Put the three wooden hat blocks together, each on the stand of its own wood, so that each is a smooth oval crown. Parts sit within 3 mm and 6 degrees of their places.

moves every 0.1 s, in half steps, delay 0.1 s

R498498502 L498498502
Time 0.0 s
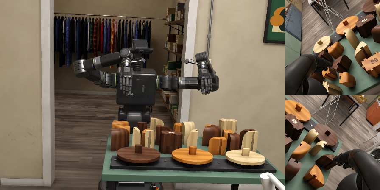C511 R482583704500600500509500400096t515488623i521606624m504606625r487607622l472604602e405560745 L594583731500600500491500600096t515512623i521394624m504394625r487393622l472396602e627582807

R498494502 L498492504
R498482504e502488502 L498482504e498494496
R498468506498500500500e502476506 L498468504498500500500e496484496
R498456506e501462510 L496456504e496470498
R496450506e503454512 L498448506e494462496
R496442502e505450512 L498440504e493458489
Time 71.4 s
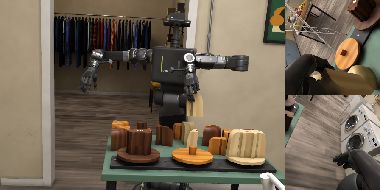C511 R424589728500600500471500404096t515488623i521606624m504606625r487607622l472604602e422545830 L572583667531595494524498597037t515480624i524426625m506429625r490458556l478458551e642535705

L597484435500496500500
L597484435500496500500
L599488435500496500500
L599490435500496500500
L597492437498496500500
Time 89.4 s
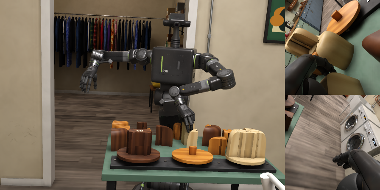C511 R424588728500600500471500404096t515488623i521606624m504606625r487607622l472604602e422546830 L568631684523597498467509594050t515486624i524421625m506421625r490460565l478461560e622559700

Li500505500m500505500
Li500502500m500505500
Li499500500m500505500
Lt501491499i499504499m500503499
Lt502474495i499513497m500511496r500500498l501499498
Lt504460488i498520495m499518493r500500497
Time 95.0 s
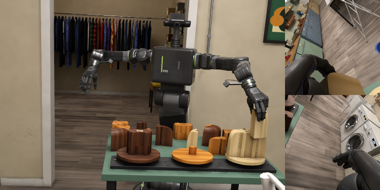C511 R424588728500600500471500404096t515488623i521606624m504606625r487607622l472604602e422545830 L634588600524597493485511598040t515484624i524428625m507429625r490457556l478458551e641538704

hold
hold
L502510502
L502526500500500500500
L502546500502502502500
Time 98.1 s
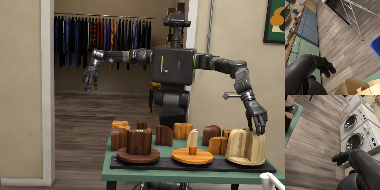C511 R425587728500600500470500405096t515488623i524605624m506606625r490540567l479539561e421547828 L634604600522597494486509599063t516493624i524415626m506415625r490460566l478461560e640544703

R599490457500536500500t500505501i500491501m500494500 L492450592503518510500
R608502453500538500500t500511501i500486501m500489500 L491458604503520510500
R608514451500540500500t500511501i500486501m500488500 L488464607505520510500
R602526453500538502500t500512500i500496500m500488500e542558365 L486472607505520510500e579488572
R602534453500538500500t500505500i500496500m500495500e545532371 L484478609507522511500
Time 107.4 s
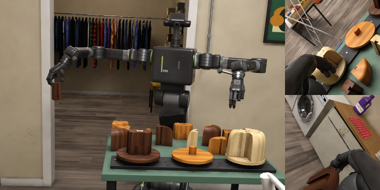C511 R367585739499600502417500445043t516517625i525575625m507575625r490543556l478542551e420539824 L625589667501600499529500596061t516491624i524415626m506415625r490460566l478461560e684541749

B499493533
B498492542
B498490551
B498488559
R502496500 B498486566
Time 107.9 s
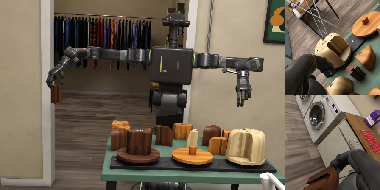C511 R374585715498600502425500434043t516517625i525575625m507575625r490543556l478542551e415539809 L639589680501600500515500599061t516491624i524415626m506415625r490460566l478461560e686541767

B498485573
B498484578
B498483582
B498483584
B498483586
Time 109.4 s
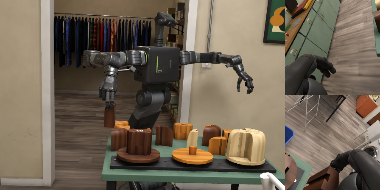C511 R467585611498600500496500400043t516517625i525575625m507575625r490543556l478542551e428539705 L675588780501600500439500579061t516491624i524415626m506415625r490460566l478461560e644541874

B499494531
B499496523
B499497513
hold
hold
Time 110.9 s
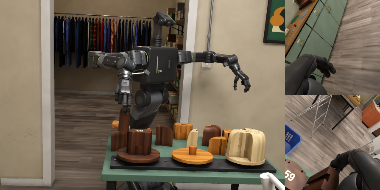C511 R483587605494600498506499400043t516517625i525575625m507575625r490543556l478542551e436539693 L674589791501600500432500573061t516491624i524415626m506415625r490460566l478461560e633541884

R500504500
R500506500
R500508500
R502510502
hold
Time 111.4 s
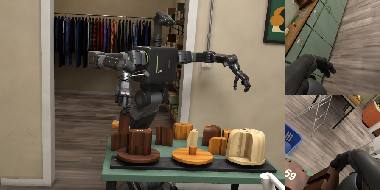C511 R483589605494600498506499400043t516517625i525575625m507575625r490543556l478542551e436540693 L674588791501600500432500573061t516491624i524415626m506415625r490460566l478461560e633541884

R500502502
hold
hold
hold
R502512500
R500528500
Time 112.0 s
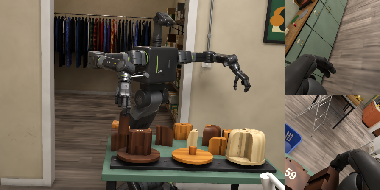C511 R483591605494600498506499400043t516517625i525575625m507575625r490543556l478542551e436540694 L674588791501600500432500573061t516491624i524415626m506415625r490460566l478461560e633541884

R500548500
R500558500500500498500
R500566502
R498564502
R498560502
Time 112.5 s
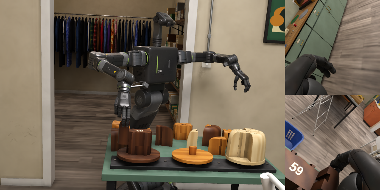C511 R483603605495600499506499400043t516517625i525575625m507575625r490543556l478542551e437541693 L674588791501600500432500573061t516491624i524415626m506415625r490460566l478461560e633541884

R500550500t503535490i497482496m499485496
R500536500t501512498i499494499m500495499
R500522500t500499500i500501500m500501500
Rt500499500
R500502502t500499500i500502500m500502500
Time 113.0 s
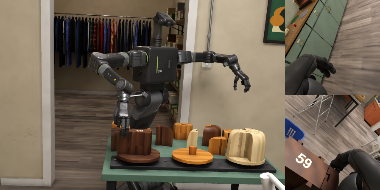C511 R482615605495600499506499400047t516514625i524576626m507576626r490543556l478542551e438543691 L674589791501600500432500573061t516491624i524415626m506415625r490460566l478461560e633541884

Rt500499500i500502500m500502500
Rt500495500i500506500m500506500r500499501l500499501
Rt499491500i500510500m500510500r500500503l501497503
Rt499493500i499508500r500499504l500498505
Rt499497500m500504500r500499503
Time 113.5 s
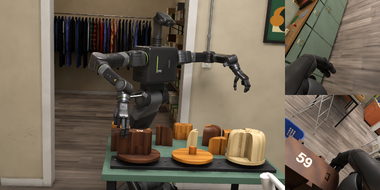C511 R482615605495600499506499400062t516508625i525584626m507584626r490543558l479540553e438543691 L674589791501600500432500573061t516491624i524415626m506415625r490460566l478461560e633541884

Rr500498506l500500503
R502484500t500501500
R502458502r500499505l501500502
R517440519t500501500r500500502
R539438547l501500502
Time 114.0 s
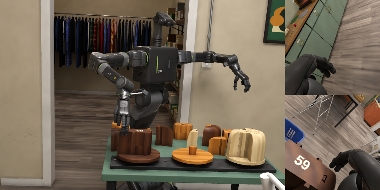C511 R482610605495600498506499400065t515507625i524587626m507586626r490540565l478539557e438543692 L674589791501600500432500573061t516491624i524415626m506415625r490460566l478461560e633541884

R563454575t500499500i500501500m499501500r500500501
R574474587500502498500l500500502
R580492594
R580500594502502498500m500501500
R580506594
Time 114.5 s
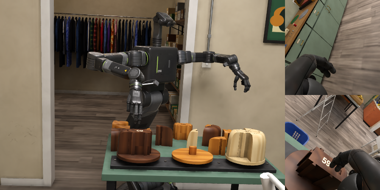C511 R498603625496600498505498400066t515506625i524587626m506587626r490540566l478539560e434542695 L674589791501600500432500573061t516491624i524415626m506415625r490460566l478461560e633541884

R580508592502502498500e525492480 Le500500498
R578512592
R580512592502502498500
R578518594
R580518594
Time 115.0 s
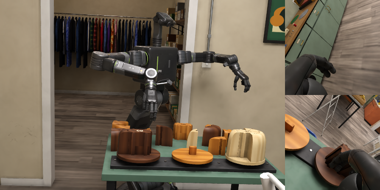C511 R518605648498600499504499400066t515506625i524587626m506588626r490540566l478539560e440541690 L674589791501600500432500573061t516491624i524415626m506415625r490460566l478461560e633541884

R578520592502502500500e577500457
R576520590e587500458
R576522592500502498500e597502461
R576522592e607508465
R576522590502502498500e616514472
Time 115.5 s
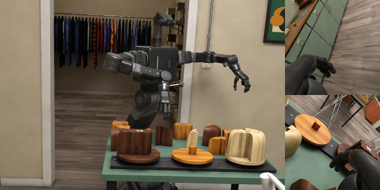C511 R537611671498600499502499400066t515506625i524587626m506588626r490540566l478539560e460542680 L674589791501600500432500573061t516491624i524415626m506415625r490460566l478461560e633541884

R576524592e620520478
R576526592502502498500e625528489
R574526589e628534501
R572526587e626536511
R568524583500502498500e619534520
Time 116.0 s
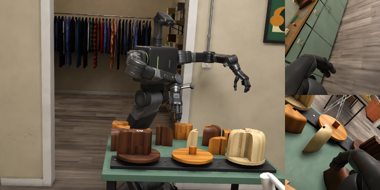C511 R556617694499600500501500400066t515506625i524587626m506588626r490540566l478539560e491547676 L674589791501600500432500573061t516491624i524415626m506415625r490460566l478461560e633541884

R551524566
R529526538
R509524515
hold
R498502500
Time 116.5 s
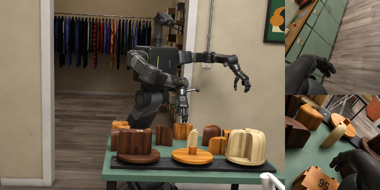C511 R566623706500600499500499400066t515506625i524587626m506588626r490540566l478539560e510555680 L674589791501600500432500573061t516491624i524415626m506415625r490460566l478461560e633541884

hold
hold
hold
hold
R496498498
R494500498
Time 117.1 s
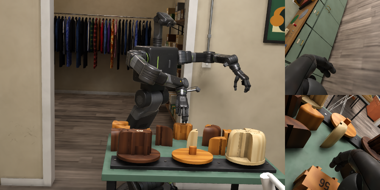C511 R566623706500600500500500400066t515506625i524587626m506588626r490540566l478539560e510555680 L674589791501600500432500573061t516491624i524415626m506415625r490460566l478461560e633541884

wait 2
R498498500
hold
R498500500
R498516500
R498534498t500502500i500498500m500497500
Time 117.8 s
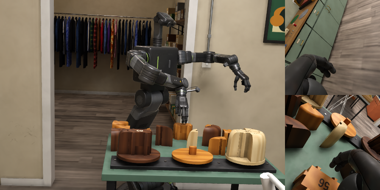C511 R566624706500600500500500400066t515506625i524587626m506588626r490540566l478539560e510555680 L674589791501600500432500573061t516491624i524415626m506415625r490460566l478461560e633541884

R498546498502500500500t500504500i500496500m500495500
R498548498i500496500
R498538500t500504500i500496500m500495500e506514504
R498526500t499504500i500496500m500495500
Ri500495500m500495500
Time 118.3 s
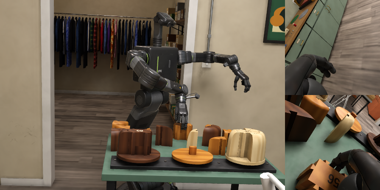C511 R566634706500600501500501400057t516510625i524583626m506582626r490540566l478539560e510560682 L674589791501600500432500573061t516491624i524415626m506415625r490460566l478461560e633541884

R498502500t500504500i500495500m500495500
Rt500504500i500495500m500495500
Rt500504500i500495500m500494500
Rt500504500i500495500m500499500
Rt500501500i500499500m500499500
Rt501517497i499493498m500492497r500500498l501500499
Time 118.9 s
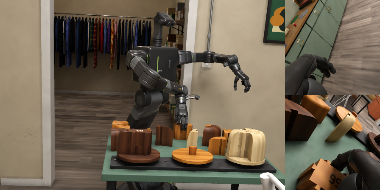C511 R566635706500600500500500400046t515515625i524576626m506575626r490540566l478539560e510561682 L674589791501600500432500573061t516491624i524415626m506415625r490460566l478461560e633541884

R498500500t503533491i499485496m500483494r500500497l501500497
Rt504544484i498478494m499478491
Rt504542485m499479492r500500497l501500497
Rt504543484i498477494m499477492r500500497l501500497
R498486494
R497466484r500500497l500500498
R499440464l500500498
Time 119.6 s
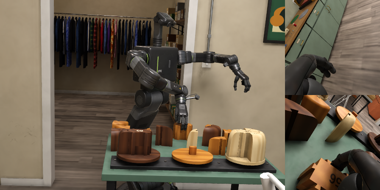C511 R566635705500600501500501400041t515518624i524574625m506574625r490540561l479539555e510560682 L674589791501600500432500573061t516491624i524415626m506415625r490460566l478461560e633541884

R496422442
R496410421500498500500r500501497l500501498e445434478
R496412416e443436482
R498414412e449440488
R497418408e450446492
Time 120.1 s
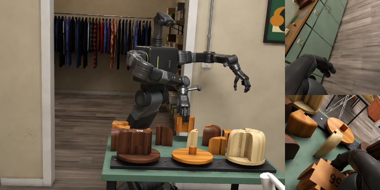C511 R566617691500600501501501400041t515518625i524574625m506574625r490541558l479540552e500548677 L674589791501600500432500573061t516491624i524415626m506415625r490460566l478461560e633541884

R497424406500498500500r500501499l500501499
R495430399
R496444393
R496460387498498498500r499501499l500501500
R496478381e482490501
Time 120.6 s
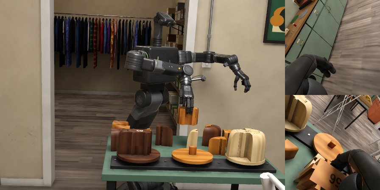C511 R565601669499600501502501400041t515518625i524574625m506574625r490542557l478541551e488538676 L674589791501600500432500573061t516491624i524415626m506415625r490460566l478461560e633541884

R496490379
R496498379498498500500
R496502379
R496504379
R496508381
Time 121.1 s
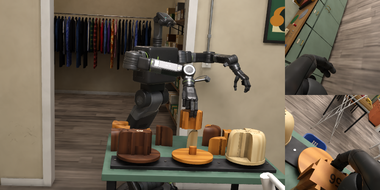C511 R565598636500600501504501400041t515518625i524574625m506574625r490542556l478542551e487538676 L674589791501600500432500573061t516491624i524415626m506415625r490460566l478461560e633542884

R496516389498498498500e542512499
R497530400
R499536430
R498542466
R499532492498500500500
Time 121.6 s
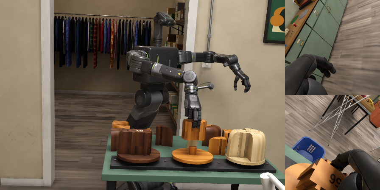C511 R565603610500600501504501400041t515518625i524574625m506574625r490542556l478542551e497542676 L674589791501600500432500573061t516491624i524415626m506415625r490460566l478461560e633541884

hold
R500502504
hold
hold
hold
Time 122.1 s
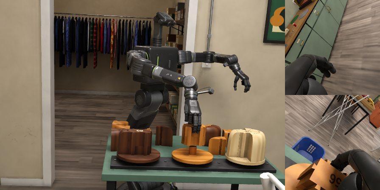C511 R565608609500600500505500400041t515518625i524574625m506574625r490542556l478542551e498545677 L674589791501600500432500573061t516491624i524415626m506415625r490460566l478461560e633541884

hold
hold
R498496504
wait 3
R498498500
R500502502502500500500
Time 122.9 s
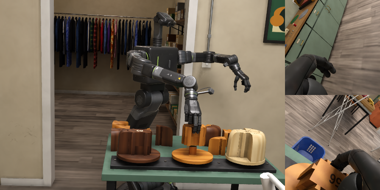C511 R565608609500600500505500400041t515518625i524574625m506574625r490542556l478542551e498545677 L674589791501600500432500573061t516491624i524415626m506415625r490460566l478461560e633541884

R500508502
R500510502
R498508500
R498504502
R496504502
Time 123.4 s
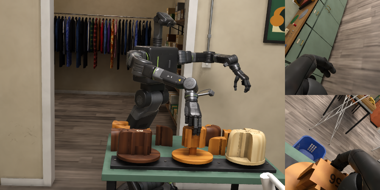C511 R565610609500600501504501400041t515518625i524574625m506574625r490542556l478542551e499546677 L674589791501600500432500573061t516491624i524415626m506415625r490460566l478461560e633541884

R496504502
R498504500
R498502500
R498504502
R496506502
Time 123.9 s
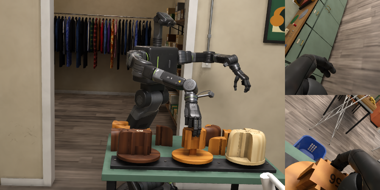C511 R565612609500600501505501400041t515518625i524574625m506574625r490542556l478542551e499547677 L674589791501600500432500573061t516491624i524415626m506415625r490460566l478461560e633541884

R498508502
R498506500
hold
hold
hold
R498506502t505543484i497477494r500501500
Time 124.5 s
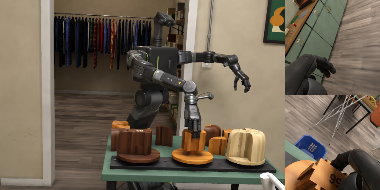C511 R565614609500600501504501400041t515518625i524574625m506574625r490542556l478542551e500548677 L674589791501600500432500573061t516491624i524415626m506415625r490460566l478461560e633541884

R498516502
R498526502
R498528500t503534490i498482496m500483495
R498522500t501512498i500494499m500494499
R498514502t500499500i501500500m500501500
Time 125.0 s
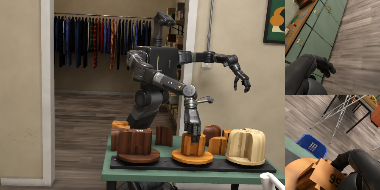C511 R565620609500600501504501400042t516518625i523575625m506574626r490543556l478542551e501551678 L674589791501600500432500573061t516491624i524415626m506415625r490460566l478461560e633541884

Rt500499500i500501500m500501500
R498498502t500499500i500502500m500502500
Rt500499500i500502500m500502500
Rt500495500i500506500m500505500r500499501l500499501
Rt500490499i500510500m500510499r500499502l500500503
Rt500493500i500508500m500507500r500497504l500499504
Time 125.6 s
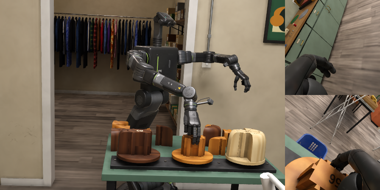C511 R565621609500600501505501400049t516514625i524578625m506578626r490543556l478542551e501552678 L674589791501600500432500573061t516491624i524415626m506415625r490460566l478461560e633541884

Rt500497500i500503500r500498507l501498506
R498484502
R498460502t500502500l501500502e494476496
R507440515500496500500r500500502l500500502e486464495
R521436540500490502500r500500502e484462495
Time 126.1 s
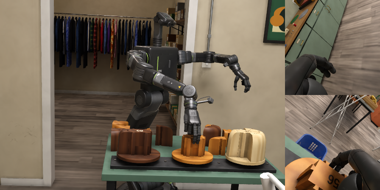C511 R565620609500600501504501400063t515507625i524585626m506585626r490540564l478539558e500550677 L674589791501600500432500573061t516491624i524415626m506415625r490460566l478461560e633541884

R537450569498486504500t500494500i500506500m500506500e486470497
R548468590498482504500l501499501e496474498
R555486602498480504500
R557496604498478504500i500502500
R559498606498478504500
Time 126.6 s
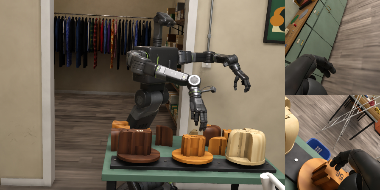C511 R575608626497600499517499401073t515503625i524591626m506591626r490540566l479539560e498543677 L674589791501600500432500573061t516491624i524415626m506415625r490460566l478461560e633541884

R559498604500478502500
R557500604498478502500e534492506
R557502604498478504500
R555502604498480504500
R557504606498480504500
